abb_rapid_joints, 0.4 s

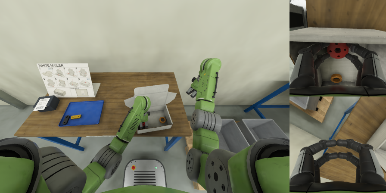R joints 18 13 69 32 117 151 -25, 562 -355 161, 1 0 -100, -55 83 0, 0, tips 18 -9 130, 18 4 130, -18 6 130, -18 -7 130. L joints -30 -24 67 66 126 140 -15, 405 14 28, -1 0 -100, 99 17 -1, 39, tips 19 28 146, 18 -28 146, -18 -28 146, -18 29 146. Torso joints 763. Base. Head 0 52. Camera 109 -1 723, 61 0 -79, 0 -100 0
T_ROB_R: MoveAbsJ [18.3,13.3,69.2,32.0,117.3,151.4,-24.7], vmax, fine, tool0;
T_ROB_R: g_MoveTo 0.0;
T_ROB_R: Set_thumb [18.3,-8.7,130.2];
T_ROB_R: Set_index [18.4,4.4,130.4];
T_ROB_R: Set_middle [-18.4,6.3,130.2];
T_ROB_R: Set_ring [-18.4,-6.6,129.9];
T_ROB_L: MoveAbsJ [-29.5,-24.0,66.9,65.7,125.8,140.2,-14.9], vmax, fine, tool0;
T_ROB_L: g_MoveTo 39.3;
T_ROB_L: Set_thumb [18.8,27.7,145.6];
T_ROB_L: Set_index [18.4,-27.6,145.8];
T_ROB_L: Set_middle [-18.4,-28.2,145.7];
T_ROB_L: Set_ring [-18.4,28.7,145.7];
Set_torso [763.5];
Set_base [0.0,0.0,0.0];
Set_head [0.0,52.0];

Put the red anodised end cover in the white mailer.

T_ROB_R: MoveAbsJ [18.3,13.2,68.8,32.3,117.5,151.1,-24.5], vmax, fine, tool0;
T_ROB_R: Set_thumb [18.3,-7.1,129.5];
T_ROB_R: Set_index [18.4,1.9,128.7];
T_ROB_R: Set_middle [-18.4,3.7,129.1];
T_ROB_R: Set_ring [-18.4,-3.8,128.6];
T_ROB_L: MoveAbsJ [-29.5,-24.0,65.1,66.1,128.6,136.6,-12.2], vmax, fine, tool0;
T_ROB_L: g_MoveTo 24.2;
T_ROB_L: Set_thumb [18.0,7.7,138.6];
T_ROB_L: Set_index [18.4,2.4,134.7];
T_ROB_L: Set_middle [-18.4,2.0,134.6];
T_ROB_L: Set_ring [-18.4,-2.3,134.6];
Set_torso [765.4];
